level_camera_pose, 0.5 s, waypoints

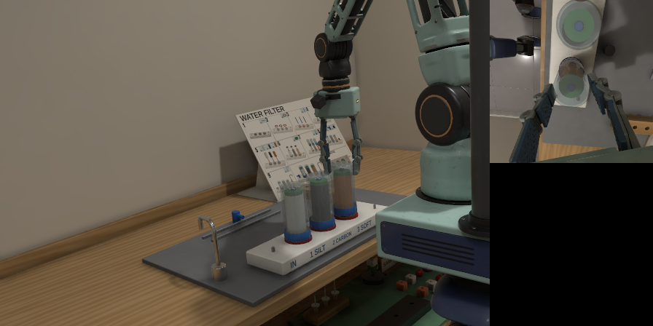R 198 319 1253, 0 100 0, -91 0 42, 57. Base. Camera 1353, -2 22 97, 99 11 0
R549580563500600500409500542057 B500500500

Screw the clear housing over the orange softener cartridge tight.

R549580563500600500451500587052
